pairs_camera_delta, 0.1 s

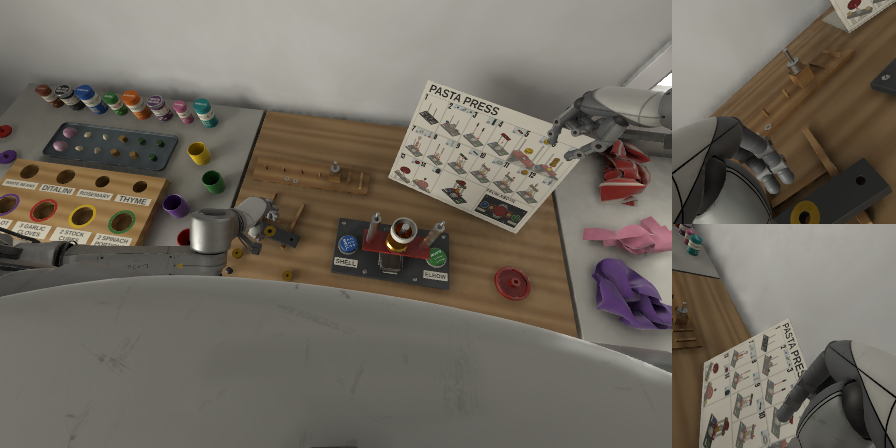R 435 -150 535, 0 40 92, -45 -82 36, 14, tips 15 30 134, 17 72 136, 7 47 80, -11 44 72. L -194 7 783, 0 41 91, -36 85 -38, 49, tips 13 -18 134, 25 -84 135, 6 -84 136, -11 -43 72. Base. Head 9 66. Camera 1583, 0 -41 -91

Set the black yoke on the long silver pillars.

R: position x=+0 y=+0 z=+0 grip=+1 thumb thumb_x=+0 thumb_y=+0 thumb_z=+0 index index_x=+0 index_y=+0 index_z=+0 middle middle_x=+0 middle_y=+0 middle_z=+0 ring ring_x=+0 ring_y=+0 ring_z=+0 | L: position x=+1 y=+7 z=+19 rotation rx=-0.1 ry=+0.4 rz=+0.4 grip=+1 thumb thumb_x=+0 thumb_y=+0 thumb_z=+0 index index_x=+0 index_y=+1 index_z=+0 ring ring_x=+0 ring_y=+0 ring_z=+0 | base forward=+0 left=+0 turn_left=+0.0
